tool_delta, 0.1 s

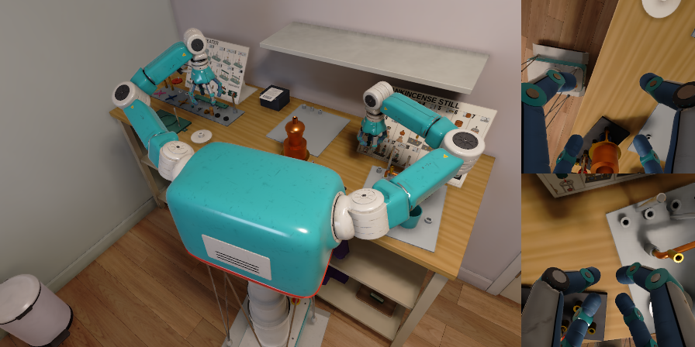R 343 759 906, 9 99 12, -4 13 -99, 25, tips 0 -19 123, 19 0 123, 0 19 124, -19 0 123. L -250 621 1063, 0 100 0, -51 0 86, 80, tips 0 47 123, 47 0 123, 0 -46 123, -47 0 123. Base. Camera 1798, -5 70 71, 100 8 0

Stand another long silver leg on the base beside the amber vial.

R548489515503502500501t500500500i500500500m500501500r499500500 L500500500500500500501t500500500i500500500m500500500r500500500 B500500500
